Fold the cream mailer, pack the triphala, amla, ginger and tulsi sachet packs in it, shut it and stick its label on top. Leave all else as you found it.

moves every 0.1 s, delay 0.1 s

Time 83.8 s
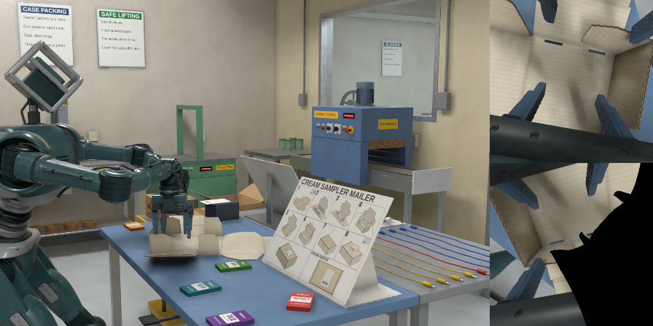C507 R439612679500600500600500499086e413559609 L441616702500593462400501501070e395555782

L474472506500500500479
L464485504
L460496502500500501482
L469513497e495503506
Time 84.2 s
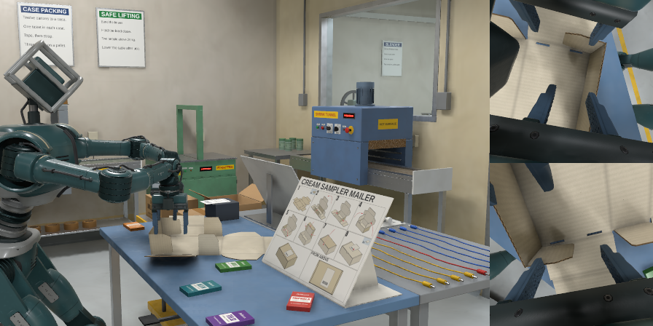C507 R439612679500600500600500499086e413559609 L428605704501593462400501501040e390552790

L483528492500501501490e501509497
L494534489
L499532489500500500500
L501520493
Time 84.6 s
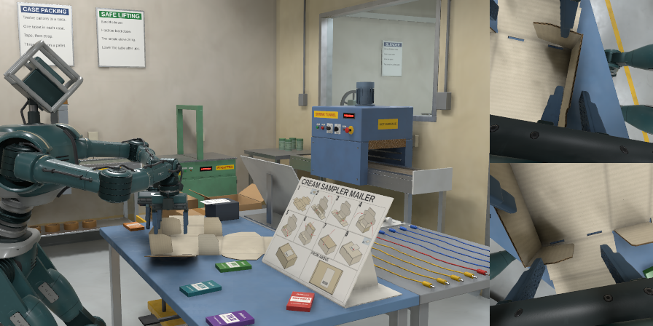C507 R439612679500600500600500499086e413559609 L421617700499593462400500502026e391557788

L500507498
hold
L501501500500500500474
L501501500
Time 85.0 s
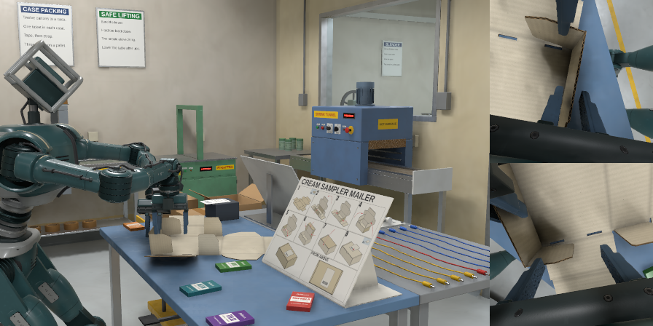C507 R439612679500600500600500499086e413559609 L421620699500593462400500501026e392558787

hold
hold
hold
hold
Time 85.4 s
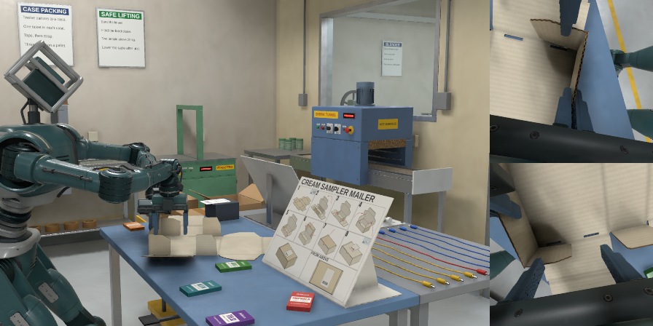C507 R439613679500600500600500499086e413560609 L422620699500593462400501501003e392558787

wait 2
L500503500
R502503499500500498504 L500505500
R506492499500500499500 L501507500
R513481498500500501507 L501509500
R529483498
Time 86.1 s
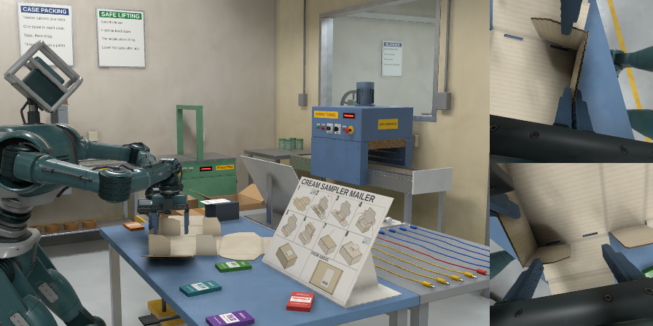C507 R440610679501600500600499499094e413557609 L422620699500593462400501501003e392558787

R544493498500500500505e506489517
R550499498
R549503498
R535518499
